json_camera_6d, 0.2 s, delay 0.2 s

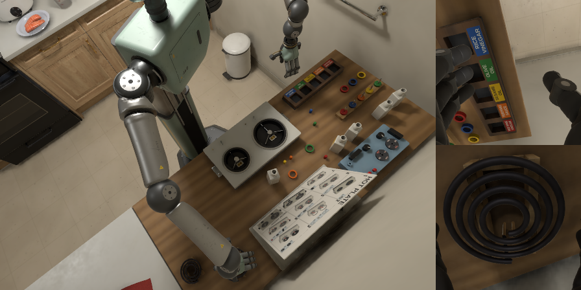R 70 494 1051, 15 39 91, 97 -25 -6, 126, tips 0 -83 141, 23 82 142, 0 82 143, -23 81 142. L 334 -383 1236, 13 39 91, -34 -84 41, 73, tips 0 46 145, 23 -45 147, 0 -45 147, -23 -45 147. Base. Camera 1204, -13 -39 -91
{"right": {"position": [0.070, 0.494, 1.051], "rotation": [-0.206, -0.885, 0.418, 0.967, -0.251, -0.055], "gripper": 0.126, "thumb": [0.000, -0.083, 0.141], "index": [0.023, 0.082, 0.142], "middle": [0.000, 0.082, 0.143], "ring": [-0.023, 0.081, 0.142]}, "left": {"position": [0.334, -0.383, 1.236], "rotation": [-0.930, 0.366, -0.021, -0.342, -0.845, 0.412], "gripper": 0.073, "thumb": [0.000, 0.046, 0.145], "index": [0.023, -0.045, 0.147], "middle": [0.000, -0.045, 0.147], "ring": [-0.023, -0.045, 0.147]}, "base": [0.000, 0.000, 0.000]}

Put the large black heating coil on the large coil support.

{"right": {"position": [0.071, 0.496, 1.057], "rotation": [-0.207, -0.886, 0.416, 0.966, -0.251, -0.055], "gripper": 0.126, "thumb": [0.000, -0.083, 0.141], "index": [0.023, 0.082, 0.143], "middle": [0.000, 0.082, 0.143], "ring": [-0.023, 0.080, 0.142]}, "left": {"position": [0.334, -0.383, 1.236], "rotation": [-0.930, 0.366, -0.021, -0.342, -0.844, 0.413], "gripper": 0.074, "thumb": [0.000, 0.047, 0.145], "index": [0.023, -0.045, 0.147], "middle": [0.000, -0.045, 0.147], "ring": [-0.023, -0.045, 0.147]}, "base": [0.000, 0.000, 0.000]}
